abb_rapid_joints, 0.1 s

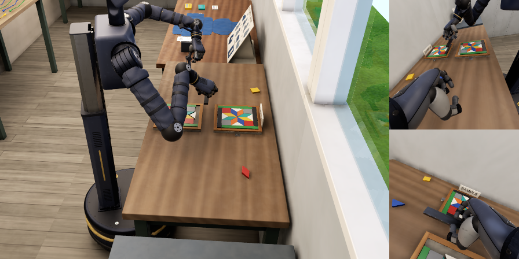R joints 29 32 -49 135 12 -97 82, 446 -82 113, 12 32 -94, 96 -27 3, 8, tips 17 31 107, 18 62 108, 7 45 63, -10 43 56, -22 42 51. L joints 77 67 -92 88 133 -74 -61, 440 300 112, -36 -15 -92, -24 97 -6, 12, tips 17 -28 107, 18 -66 108, 6 -43 74, -10 -40 66, -21 -39 59. Torso joints 732. Base. Camera 44 -1705 1095, 17 80 -58, 98 -20 0
T_ROB_R: MoveAbsJ [29.2,32.0,-48.9,134.6,12.2,-96.6,82.1], vmax, fine, tool0;
T_ROB_R: g_MoveTo 7.7;
T_ROB_R: Set_thumb [17.5,30.6,106.7];
T_ROB_R: Set_index [18.0,62.0,107.9];
T_ROB_R: Set_middle [6.6,44.6,63.5];
T_ROB_R: Set_ring [-9.8,42.5,56.5];
T_ROB_R: Set_little [-22.1,41.7,50.9];
T_ROB_L: MoveAbsJ [77.1,67.4,-91.8,87.8,132.7,-73.8,-61.0], vmax, fine, tool0;
T_ROB_L: g_MoveTo 11.5;
T_ROB_L: Set_thumb [16.9,-28.2,106.6];
T_ROB_L: Set_index [17.6,-66.2,108.3];
T_ROB_L: Set_middle [6.5,-43.2,74.3];
T_ROB_L: Set_ring [-9.8,-40.1,66.0];
T_ROB_L: Set_little [-21.4,-39.5,59.0];
Set_torso [732.4];
Set_base [0.0,0.0,0.0];

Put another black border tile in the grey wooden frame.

T_ROB_R: MoveAbsJ [27.9,32.7,-49.2,135.0,11.4,-95.7,82.3], vmax, fine, tool0;
T_ROB_R: g_MoveTo 0.0;
T_ROB_R: Set_thumb [17.4,34.9,104.0];
T_ROB_R: Set_index [18.9,56.5,104.9];
T_ROB_R: Set_middle [6.6,44.7,63.9];
T_ROB_R: Set_ring [-9.9,42.6,56.7];
T_ROB_R: Set_little [-21.9,41.7,50.7];
T_ROB_L: MoveAbsJ [77.2,67.4,-91.8,87.9,132.7,-73.8,-61.0], vmax, fine, tool0;
T_ROB_L: g_MoveTo 11.4;
T_ROB_L: Set_thumb [16.9,-28.1,106.6];
T_ROB_L: Set_index [17.1,-66.2,108.2];
T_ROB_L: Set_middle [6.5,-43.1,74.3];
T_ROB_L: Set_ring [-9.8,-40.1,65.9];
T_ROB_L: Set_little [-21.2,-39.3,58.6];
